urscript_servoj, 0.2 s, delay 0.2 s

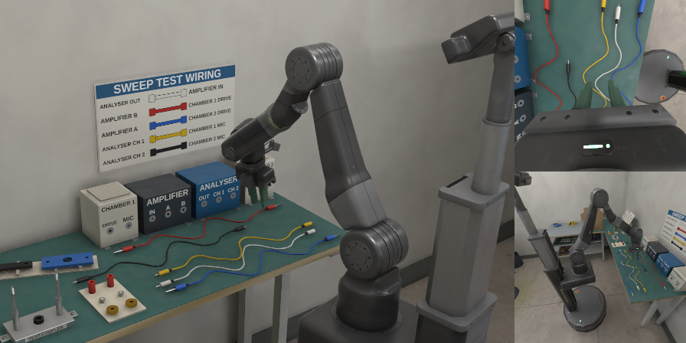R joints 2 36 93 -18 52 98, 534 -131 149, 1 -25 -97, -100 -3 0, 29. Torso joints 458. Base. Camera -657 1202 989, 62 -68 -39, -73 -68 4
servoj([0.0288, 0.6287, 1.6256, -0.3228, 0.8989, 1.7160])
rq_move(187)
set_torso([0.458])
set_base([0.000, 0.000, 0.0000])

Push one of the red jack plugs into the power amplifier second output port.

servoj([0.0449, 0.6562, 1.5988, -0.3343, 0.9019, 1.7314])
